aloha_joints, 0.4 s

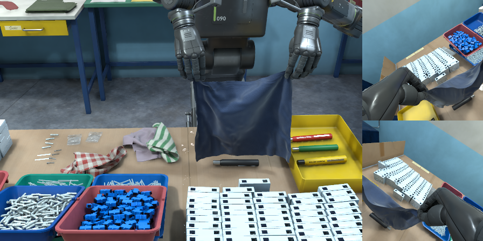R joints 127 35 -124 88 100 -46 48, 593 -155 343, -2 18 -98, 99 10 0, 0, tips 14 42 125, 19 50 125, 4 48 126, -12 47 122, -28 49 109. L joints 86 29 -61 86 62 -82 49, 593 93 344, -2 -21 -98, -99 10 0, 0, tips 14 -42 125, 21 -51 126, 4 -50 125, -13 -47 121, -28 -49 110. Torso joints 296. Base. Camera 1562 -225 808, -85 1 -53, 2 100 -1
[1.499, 0.512, -1.058, 1.509, 1.084, -1.434, 0.853, 0.00, 0.014, -0.042, 0.125, 0.021, -0.051, 0.126, 0.004, -0.050, 0.125, -0.013, -0.047, 0.121, -0.028, -0.049, 0.110, 2.216, 0.617, -2.167, 1.528, 1.738, -0.799, 0.838, 0.00, 0.014, 0.042, 0.125, 0.019, 0.050, 0.125, 0.004, 0.048, 0.126, -0.012, 0.047, 0.122, -0.028, 0.049, 0.109, 0.296, 0.000, 0.000, 0.000]

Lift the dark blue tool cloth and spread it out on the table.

[1.506, 0.479, -1.060, 1.434, 1.085, -1.412, 0.806, 0.00, 0.017, -0.061, 0.117, 0.020, -0.038, 0.121, 0.005, -0.046, 0.123, -0.013, -0.048, 0.122, -0.028, -0.049, 0.110, 2.182, 0.601, -2.148, 1.460, 1.761, -0.804, 0.784, 0.01, 0.017, 0.061, 0.118, 0.019, 0.039, 0.120, 0.005, 0.042, 0.122, -0.012, 0.047, 0.122, -0.028, 0.050, 0.109, 0.296, 0.000, 0.000, 0.000]
